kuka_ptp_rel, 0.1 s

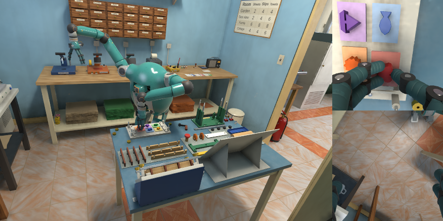R joints 29 144 -8 78 -38 101 85, 373 -481 407, 0 0 -100, 0 100 0, 126, tips 0 -75 146, 12 74 147, -12 74 147. L joints 111 72 -93 113 -83 73 111, 462 204 65, -1 -1 -100, 66 75 -2, 8, tips 0 13 145, 12 -12 146, -12 -12 146. Torso joints 419. Base. Camera 1461 820 805, -82 -36 -45, -44 89 9

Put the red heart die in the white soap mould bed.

L: PTP_REL {A1 -0.21, A2 0.01, A3 -0.08, A4 0.10, A5 -0.24, A6 -0.19, A7 0.08}
L: GRIP(0.0)
